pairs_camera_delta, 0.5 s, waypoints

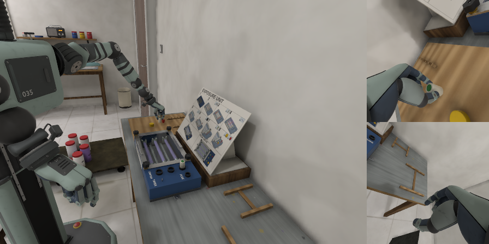R -221 171 411, -4 91 41, 98 11 -15, 23, tips 13 15 105, 13 64 106, 6 37 63, -8 34 55. L -158 -25 1262, -4 91 42, -99 1 -11, 6, tips 13 -27 104, 13 -55 105, 5 -37 57, -8 -34 51. Base. Camera 1376, 4 -91 -42

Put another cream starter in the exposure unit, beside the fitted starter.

R: position x=+0 y=-1 z=+1 grip=+1 thumb thumb_x=+0 thumb_y=+0 thumb_z=+0 index index_x=+0 index_y=+0 index_z=+0 middle middle_x=+0 middle_y=+0 middle_z=+0 ring ring_x=+0 ring_y=+0 ring_z=-1 | L: position x=-3 y=+0 z=-23 rotation rx=-0.1 ry=+0.0 rz=+0.0 grip=-6 thumb thumb_x=+1 thumb_y=-13 thumb_z=-5 index index_x=+2 index_y=+14 index_z=-4 middle middle_x=+0 middle_y=+0 middle_z=-4 ring ring_x=+0 ring_y=-1 ring_z=-2 | base forward=+0 left=+0 turn_left=+0.0
